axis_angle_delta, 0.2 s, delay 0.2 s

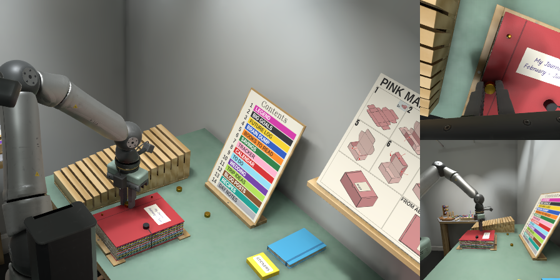R 284 -357 70, 0 0 -100, -91 -41 0, 17. Camera -1069 356 1282, 68 -49 -54, -56 -83 6

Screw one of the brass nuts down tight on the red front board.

position: 0.0 0.0 0.0; rotation: 0.00 0.01 1.00 2.3; gripper: 3.2
